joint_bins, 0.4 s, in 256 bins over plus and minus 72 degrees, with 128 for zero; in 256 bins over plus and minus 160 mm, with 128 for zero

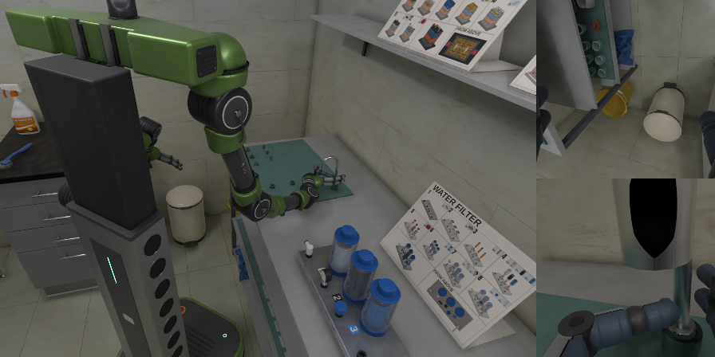R joints 16 12 60 115 -38 -31, 725 -350 75, 93 -36 0, -36 -93 0, 25, tips 0 27 116, 12 69 147, -12 69 147. L joints 6 -32 144 -23 -109 -63, 301 255 104, 40 -17 -90, -51 78 -37, 126, tips 0 75 145, 12 -74 147, -12 -74 147. Torso joints 695. Base. Camera -538 -682 883, 74 38 -56, 48 -88 4

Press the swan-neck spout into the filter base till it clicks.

128 128 127 128 128 128 52 128 128 128 128 128 128 128 128 128 128 128 128 128 128 128 255 128 128 128 128 128 128 128 128 128 128 128 128 128
